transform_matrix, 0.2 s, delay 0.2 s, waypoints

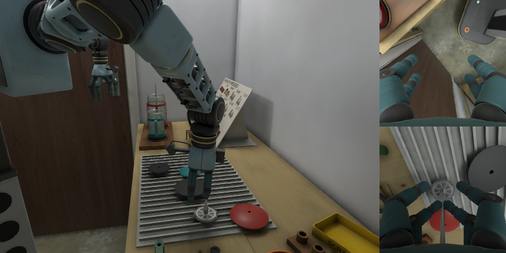R 240 -459 845, -4 6 -100, 82 58 0, 43, tips 19 -29 131, 19 30 131, -19 8 129, -19 -8 129. L 383 203 999, 0 0 -100, -97 -26 0, 80, tips 19 48 131, 19 -48 131, -19 -48 131, -19 48 131. Base. Camera -177 -793 1201, 71 62 -32, 66 -76 -1
right matrix: -0.576 0.816 -0.042 0.240 0.814 0.578 0.060 -0.459 0.073 0.000 -0.997 0.845; gripper: 0.043; thumb: 0.019 -0.029 0.131; index: 0.019 0.030 0.131; middle: -0.019 0.008 0.129; ring: -0.019 -0.008 0.129
left matrix: 0.260 -0.966 0.001 0.383 -0.966 -0.260 0.004 0.203 -0.003 -0.001 -1.000 0.999; gripper: 0.080; thumb: 0.019 0.048 0.131; index: 0.019 -0.048 0.131; middle: -0.019 -0.048 0.131; ring: -0.019 0.048 0.131
base: 0.000 0.000 0.000

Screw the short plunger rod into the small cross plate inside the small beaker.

right matrix: -0.483 0.874 -0.047 0.241 0.871 0.485 0.071 -0.458 0.085 -0.006 -0.996 0.844; gripper: 0.042; middle: -0.019 -0.006 0.122; ring: -0.019 0.005 0.123
left matrix: 0.260 -0.966 0.000 0.383 -0.966 -0.260 0.005 0.202 -0.004 -0.002 -1.000 0.999
